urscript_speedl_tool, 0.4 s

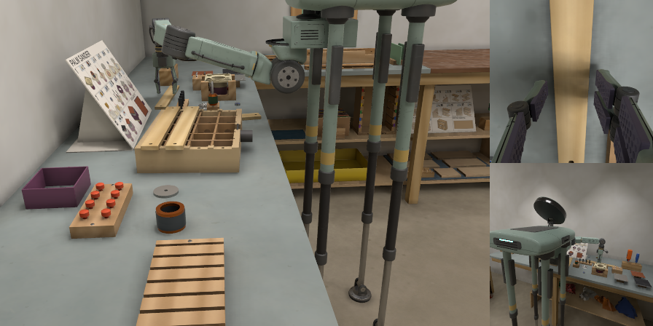R -328 411 1826, 0 100 0, 100 0 -1, 53. Base. Camera 455, -1 38 93, 100 1 0

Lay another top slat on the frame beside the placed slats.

speedl(in_tool([0.001, -0.001, 0.040, 0.00, 0.00, 0.00]), a=5)
rq_move(142)
set_base([0.000, 0.000, 0.000])
